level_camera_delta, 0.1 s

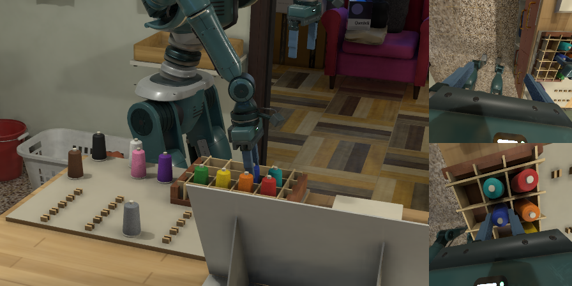R 114 683 1591, 17 98 -5, -31 0 -95, 33. L 249 448 1880, 0 100 0, -51 0 -86, 110. Base. Camera 772, 1 36 93, 100 -3 0

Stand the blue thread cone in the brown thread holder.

R500500500500500500515 L500500500 B500500500
